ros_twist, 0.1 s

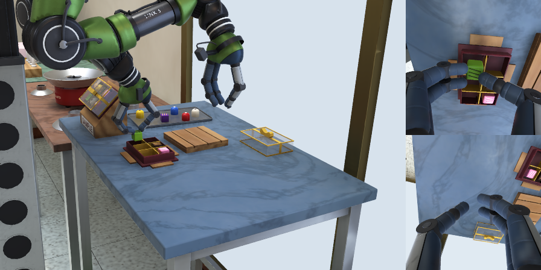R 342 -269 202, 0 0 -100, -34 94 0, 12, tips 0 -15 145, 12 14 147, -12 14 147. L 227 -6 55, 2 0 -100, 100 0 2, 14, tips 0 16 129, 12 -16 131, -12 -16 131. Base. Camera -205 -1165 490, 46 82 -34, 88 -48 2

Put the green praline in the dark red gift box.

right_twist: {linear: {x: 0.000, y: 0.000, z: 0.000}, angular: {x: 0.00, y: 0.00, z: 0.00}}
right_gripper: {position: 0.012}
right_thumb: {thumb_x: 0.000, thumb_y: 0.000, thumb_z: 0.000}
right_index: {index_x: 0.000, index_y: 0.000, index_z: 0.000}
right_middle: {middle_x: 0.000, middle_y: 0.000, middle_z: 0.000}
left_twist: {linear: {x: -0.008, y: -0.010, z: -0.052}, angular: {x: -0.03, y: -0.03, z: 0.04}}
left_gripper: {position: 0.011}
left_thumb: {thumb_x: 0.000, thumb_y: 0.000, thumb_z: 0.000}
left_index: {index_x: 0.000, index_y: 0.000, index_z: 0.000}
left_middle: {middle_x: 0.000, middle_y: 0.000, middle_z: 0.000}
cmd_vel: {linear: {x: 0.000, y: 0.000}, angular: {z: 0.00}}
